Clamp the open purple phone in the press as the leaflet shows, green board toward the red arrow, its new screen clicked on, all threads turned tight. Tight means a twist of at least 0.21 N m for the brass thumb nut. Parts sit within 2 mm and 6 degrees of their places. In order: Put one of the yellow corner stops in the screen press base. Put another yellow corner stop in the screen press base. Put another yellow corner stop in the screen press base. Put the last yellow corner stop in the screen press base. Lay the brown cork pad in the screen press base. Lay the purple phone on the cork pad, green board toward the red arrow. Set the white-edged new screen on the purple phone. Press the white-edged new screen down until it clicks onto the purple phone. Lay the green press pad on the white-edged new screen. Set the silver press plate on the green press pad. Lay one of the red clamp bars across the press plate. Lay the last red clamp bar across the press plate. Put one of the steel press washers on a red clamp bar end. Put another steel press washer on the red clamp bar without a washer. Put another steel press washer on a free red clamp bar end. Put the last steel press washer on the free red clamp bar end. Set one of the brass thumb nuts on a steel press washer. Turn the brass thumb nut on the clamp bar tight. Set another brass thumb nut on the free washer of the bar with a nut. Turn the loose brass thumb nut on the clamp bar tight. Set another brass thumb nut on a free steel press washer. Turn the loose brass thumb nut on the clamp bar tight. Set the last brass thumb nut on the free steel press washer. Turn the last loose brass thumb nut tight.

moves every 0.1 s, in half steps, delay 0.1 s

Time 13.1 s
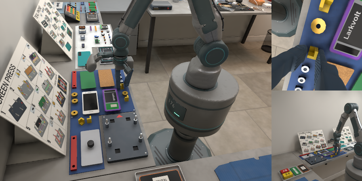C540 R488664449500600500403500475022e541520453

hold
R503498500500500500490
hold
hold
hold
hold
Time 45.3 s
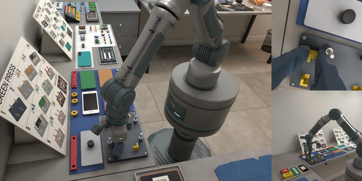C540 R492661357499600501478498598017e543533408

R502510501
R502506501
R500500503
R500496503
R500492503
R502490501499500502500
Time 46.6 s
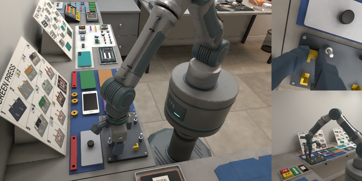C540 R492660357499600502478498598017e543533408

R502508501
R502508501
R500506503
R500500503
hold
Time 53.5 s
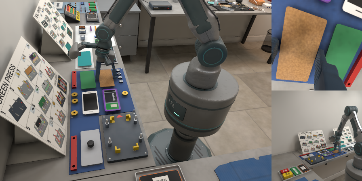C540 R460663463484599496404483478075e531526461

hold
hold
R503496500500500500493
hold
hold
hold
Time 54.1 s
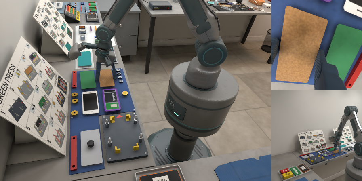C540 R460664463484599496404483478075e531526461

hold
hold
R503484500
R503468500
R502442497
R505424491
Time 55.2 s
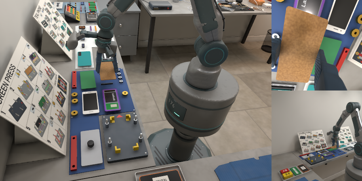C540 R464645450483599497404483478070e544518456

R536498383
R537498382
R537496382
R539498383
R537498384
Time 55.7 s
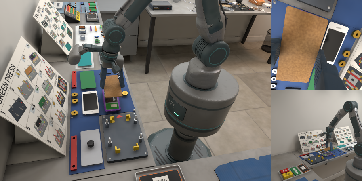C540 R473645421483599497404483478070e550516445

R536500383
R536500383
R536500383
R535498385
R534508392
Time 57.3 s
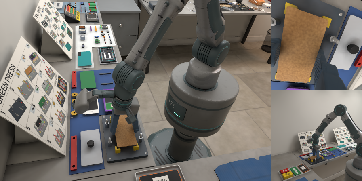C540 R489657372483599497404483478070e548524419

hold
R500498503
hold
R500498503
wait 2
R500500503
R500502503
R499506502
R499506502
R499508502
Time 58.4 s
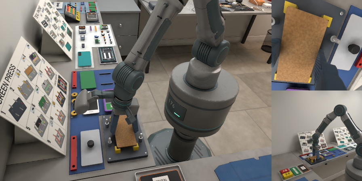C540 R488658373483599497404483478070e548525418

R502510501500500497500
R502512501
R500512503500500497500
R500510503500500497500
R502506501
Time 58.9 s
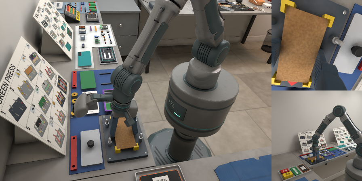C540 R488661373485599497404485478070e545526417

R502502501501500498500
hold
hold
hold
R502498501500500500505
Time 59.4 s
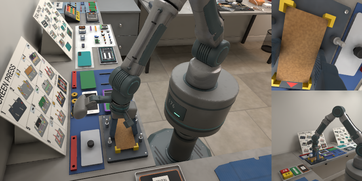C540 R488662373487599498403487478070e544527416

hold
hold
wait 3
R499498502
hold
hold
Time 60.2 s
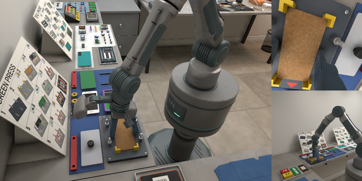C540 R488662373487599498403487478075e544527416

hold
R502484504
R498466509
R495438519
R491420528
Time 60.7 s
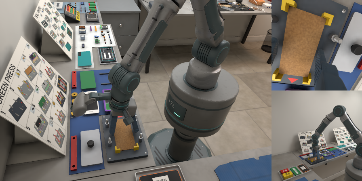C540 R488658374487599498403487478075e545526418

R484420549
R476434570
R469460595500502500500
R463480611
R462496620500502503500
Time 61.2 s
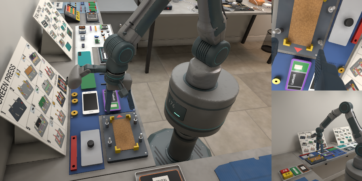C540 R482643391487599497403487479075e552518430

R461504617
R467522606502502501500
R472542590
R481564564
R488570541
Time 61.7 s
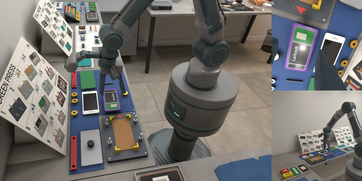C540 R472649417487599497403486480075e547518441

R495558522
R500534510
R502512504
R502502501
hold
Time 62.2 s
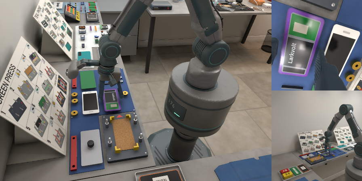C540 R471659421486599497403486480075e538523441

hold
hold
hold
R502498497
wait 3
R502500501
R503506500499500502500
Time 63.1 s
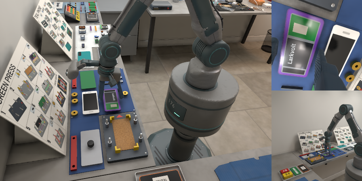C540 R471659421486599498403486480075e538523441

R504514501
R504518501
R502514501
R503510500
hold
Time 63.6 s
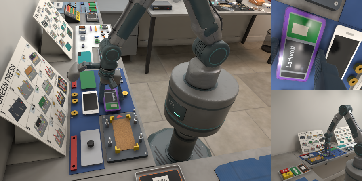C540 R471663421486599497403485480075e536524440

hold
hold
R503496500500500500492
hold
hold
R502498501
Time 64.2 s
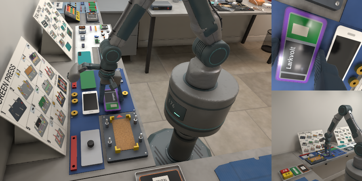C540 R471664421486599497403486480071e536524440

hold
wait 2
R503486500
R501470498
R501442498500498500500
R505422497500492500500
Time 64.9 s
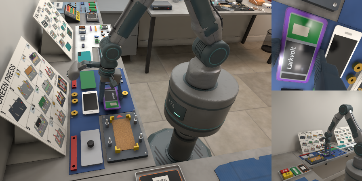C540 R471660421486599497403485480071e537523441

R510418487500476500500
R519434476500456500500
R527462463500430500500
R534482453500412500500
R538494448500402500500
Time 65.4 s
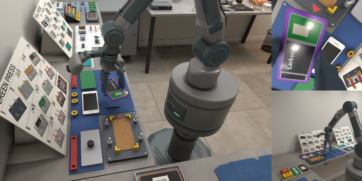C540 R475645415487599492418485444071e549517443

R539496447498398499500
R541498448498396499500
R542498449498396499500
R542498449498398499500
R542498449501398498500
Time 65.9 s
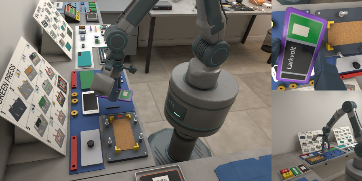C540 R486645402498599485494485401071e551516440

R541498448501398498500
R541498451498396499500
R541498451498396499500
R540498453500398500500
R540496453500398500500
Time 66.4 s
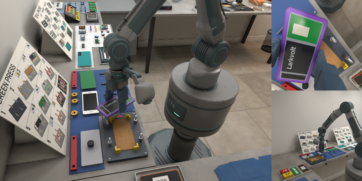C540 R496645389511599490575485436071e550518433

R540498453501400498500
R536508457501406498500
R531520464500418500500
R523538475498442499500
R514550486500466500500
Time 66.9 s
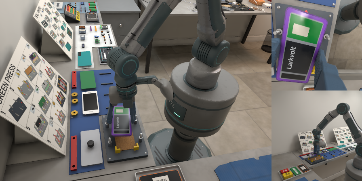C540 R505648378515599502598485511071e550521424

R507544495500484500500
R503530500
hold
R500502503
hold
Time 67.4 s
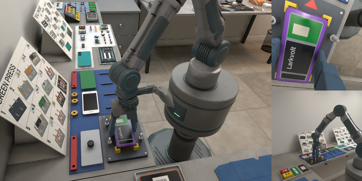C540 R506657377515599504596485522071e547525418

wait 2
R502496501499500502500
R502498501
R503500502
R502502504
R502504504
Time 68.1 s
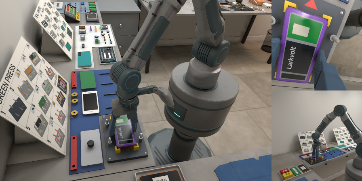C540 R506657377514599503597485522071e547525418

R503506502
R502508501
R502510501
R500512503
R500510503
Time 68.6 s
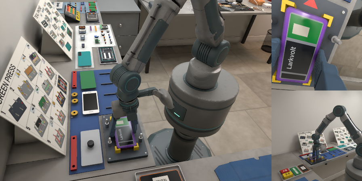C540 R506660377514599503596485522071e546526418

R502508501
R502504501
hold
hold
hold
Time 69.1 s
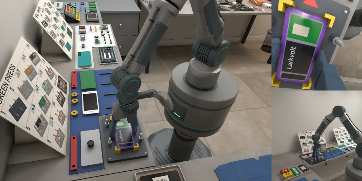C540 R506662377514599503597486522071e545527417

hold
R500498503
hold
hold
R500498503500500500510
R500498503500500500505
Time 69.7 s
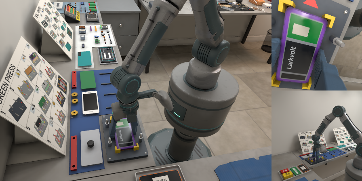C540 R506662377514599503597486522071e545527417

hold
R502498501
hold
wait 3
R503496502
hold
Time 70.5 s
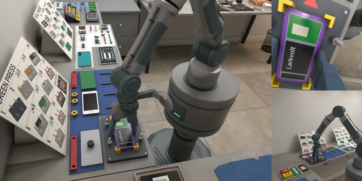C540 R506662377514599503597486522076e545527417

hold
hold
R502484501
R502468501500502500500
R499438502500504500500
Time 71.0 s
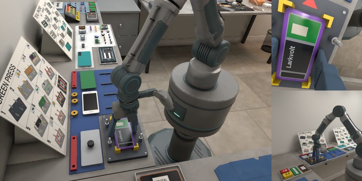C540 R507660377514599503597486522076e545526417

R493418505500510500500
R480418515500530500500
R469438524500554497500
R451466533500578497500
R442488541500594497497
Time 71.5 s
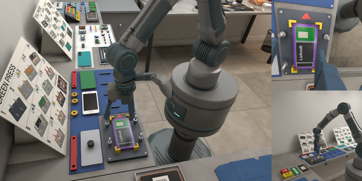C540 R502643380515599499599485494076e551520425

R437498545500602500500
R434498545499602502500
R434496545499602502500
R436498546500602500500
R436498546500604500500
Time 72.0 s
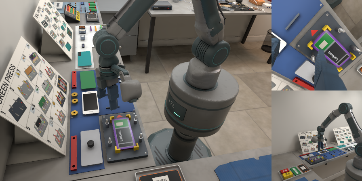C540 R485643391509599486556483419073e546520433

R434498545499604502500
R433498546500604503500
R434498548500602503500
R434498548500602503500
R434496548500604503500
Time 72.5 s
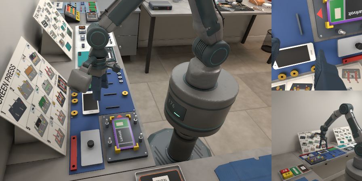C540 R467643403495599484469483407073e542521439

R434496548500604503500
R437500547500600503500
R445518541500588503500
R457538532500572503500
R474562520502546501500
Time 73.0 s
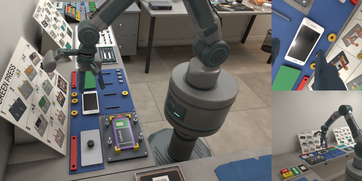C540 R451645414484598493409483463073e536524440

R489570511502524501500
R499560504
R502538501
R503514500
hold
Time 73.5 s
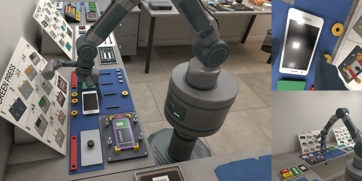C540 R448660416483598496404483478073e527531438

R503498500
hold
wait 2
R503496500
R504496498
hold
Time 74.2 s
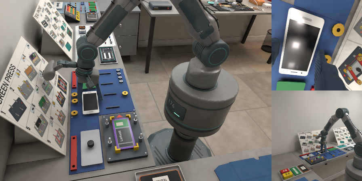C540 R448660416483598496404482478073e526532438

hold
hold
R501502498
R503506500500502500500
R503514500
R503516500
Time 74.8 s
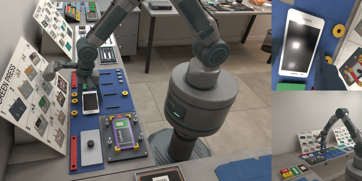C540 R448661416483598497404483479073e526532438

R503512500
R503506500
hold
R503500500
R503498500500500500493
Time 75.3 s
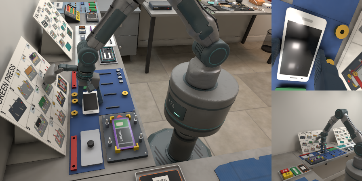C540 R448664416483598496404482479073e525533438

hold
hold
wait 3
R504484498
R508466493
R515438484
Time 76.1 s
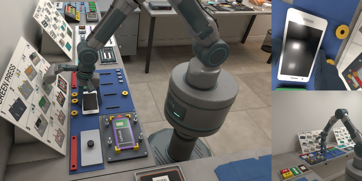C540 R448663416483598496404483479068e525533438

R525420474
R542420457
R555438439
R570464420
R580486411
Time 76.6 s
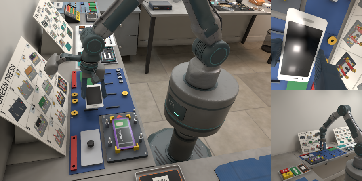C540 R456647407483598497404482479068e538524436

R587496406
R586500407
R585506412
R580518418
R563538433498498499500
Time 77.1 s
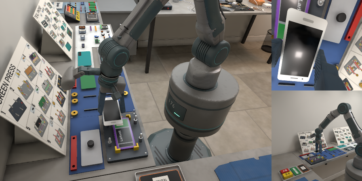C540 R478646384482598497404482479068e549520428

R547554450
R529550472
R516532487
R507512498
hold
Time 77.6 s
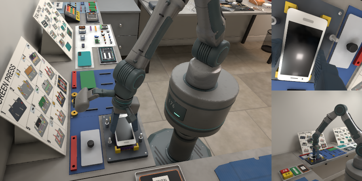C540 R489656373482598497404482478068e549524419

R502498501
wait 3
R500498503
hold
R500498503
hold
hold
R500500503
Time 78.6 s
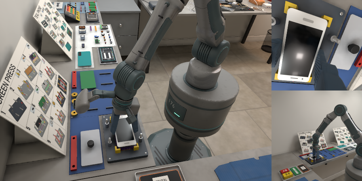C540 R489657373483598496404482478068e548524419

R498502503
R498506503
R499508502
R502508501
R502506501
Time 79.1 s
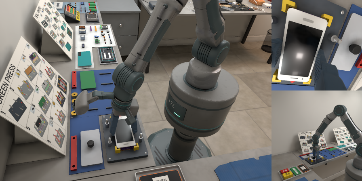C540 R488659373483598496404482478068e547525418

R502504501
hold
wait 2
R502500501
R502496501
R500492503
